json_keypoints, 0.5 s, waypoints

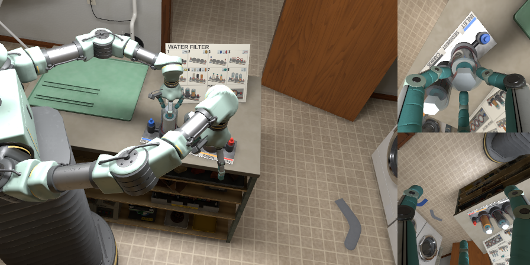R 600 -285 434, 0 0 -100, 0 100 0, 142, tips 0 -82 147, 71 41 147, -71 41 147. L 627 144 189, 0 0 -100, -64 77 0, 49, tips 0 32 146, 28 -16 147, -28 -16 146. Base. Camera 248 -823 1321, 31 55 -78, 92 -38 9
{"right": {"points": [599.3, -285.5, 554.5, 599.4, -366.4, 434.4, 599.7, -204.3, 434.6], "thumb": [0.0, -81.8, 146.7], "index": [70.7, 40.8, 146.7], "middle": [-70.7, 40.8, 146.7]}, "left": {"points": [627.6, 144.1, 308.6, 605.5, 170.4, 188.6, 649.2, 117.6, 188.5], "thumb": [0.0, 32.4, 146.4], "index": [28.3, -16.1, 146.5], "middle": [-27.7, -15.9, 146.4]}, "base": [0.0, 0.0, 0.000]}

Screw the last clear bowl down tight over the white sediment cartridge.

{"right": {"points": [599.3, -285.4, 554.5, 599.4, -366.3, 434.4, 599.7, -204.2, 434.6]}, "left": {"points": [627.6, 144.0, 308.5, 609.1, 165.8, 188.5, 645.6, 122.0, 188.4], "thumb": [0.0, 25.4, 146.4], "index": [22.7, -13.3, 146.5], "middle": [-22.4, -13.1, 146.4]}, "base": [0.1, 0.0, 0.000]}
